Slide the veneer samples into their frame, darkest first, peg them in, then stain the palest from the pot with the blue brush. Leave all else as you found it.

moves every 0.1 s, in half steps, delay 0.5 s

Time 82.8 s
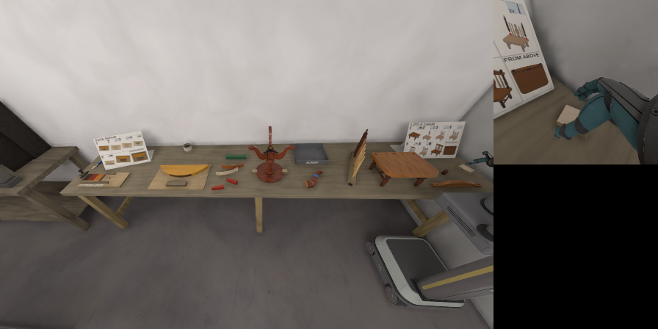C544 R883722457481581556595500532067t513500605i518579605m503579605e848621381

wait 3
R519522504
R535544505
R541562507
R533564506
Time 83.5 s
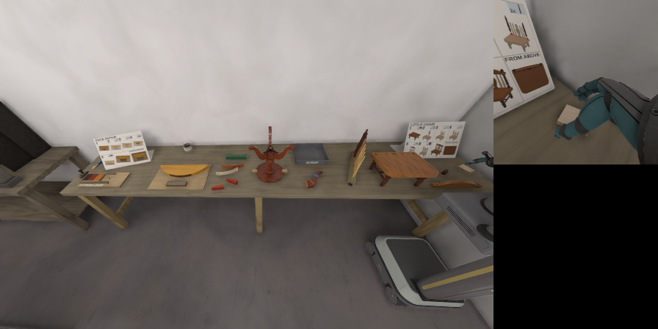C544 R883722457481581556595500532067t513500605i518579605m503579605e848621381

R518562503
R507558500
R500538500
hold
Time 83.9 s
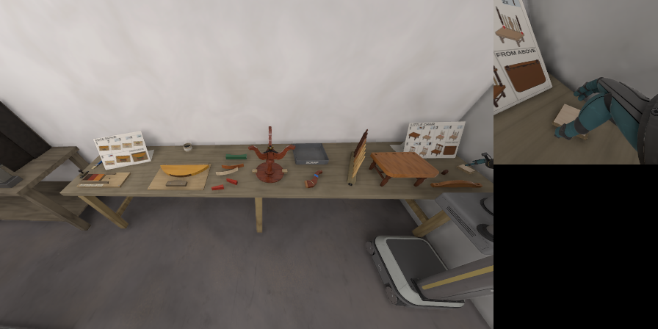C544 R887727457481581556595500532067t513500605i518579605m503579605e851624382

hold
hold
Rt500505500i500495500m500495500
hold
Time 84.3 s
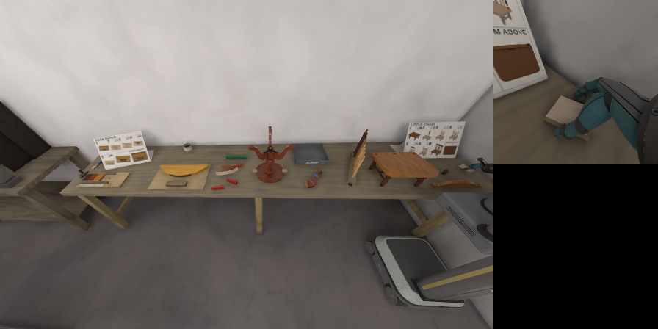C544 R890738458481581556595500532067t513500605i518579605m503579605e856635384

Ri500495500
Rt500504500i500495500m499495500
Rt499504500i500495500m499495500
Rt499504500i500495500
Rt500504500i500495500m500495500
